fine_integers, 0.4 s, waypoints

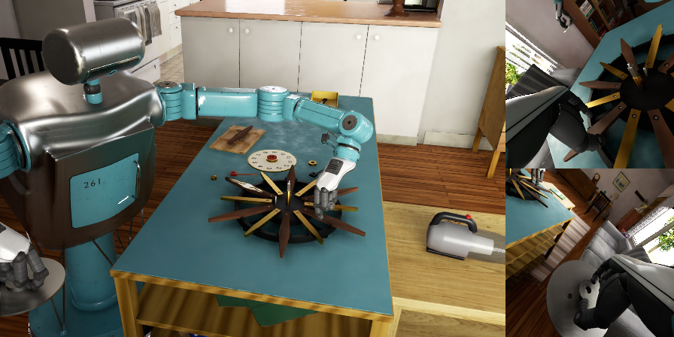R 519 -342 163, 1 0 -100, 91 42 0, 20, tips 17 22 107, 18 69 108, 6 45 62. L 666 333 52, 4 0 -100, -7 100 0, 23, tips 15 -20 124, 15 -73 125, 6 -44 74. Base. Camera 1141 -480 655, -59 66 -47, 74 67 1
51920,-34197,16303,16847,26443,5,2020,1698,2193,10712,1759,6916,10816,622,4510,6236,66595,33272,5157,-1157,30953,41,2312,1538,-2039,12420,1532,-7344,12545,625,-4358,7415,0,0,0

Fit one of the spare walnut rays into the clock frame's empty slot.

51959,-34107,16367,16770,26566,61,511,1817,3308,10296,1908,5568,10203,623,4391,6348,66597,33247,6354,-1150,30958,40,2278,1554,-2087,12422,1528,-7329,12541,623,-4369,7437,25,-39,-2
